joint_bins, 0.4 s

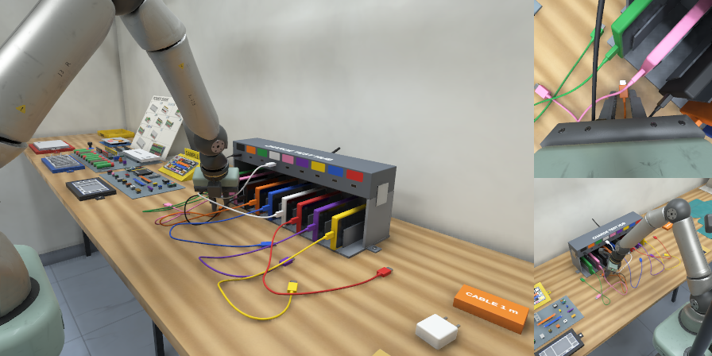R joints 12 33 25 116 15 14 -54, 560 141 17, 30 33 -90, 74 -68 0, 23. Torso joints 486. Base. Camera 89 -596 344, 63 73 -28, 76 -65 1

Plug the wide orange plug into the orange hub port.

128 128 128 128 128 128 128 0 128 128 128 128
